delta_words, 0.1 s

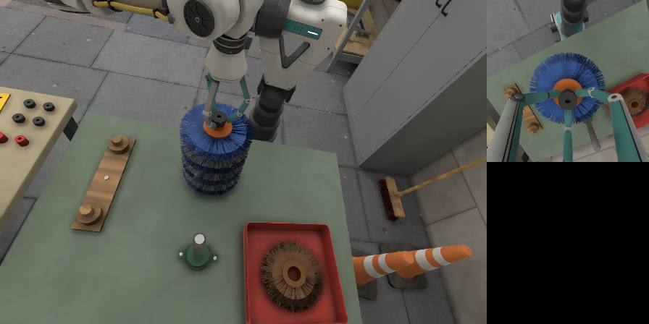R 21 477 423, 0 100 0, 52 0 -86, 36, tips 0 -23 200, 21 12 200, -22 13 200. Base. Camera 782, 15 84 52, 99 -17 0

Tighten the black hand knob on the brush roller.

R down 1 near 1 cw 17 close 15t500505498i494496498m507495498
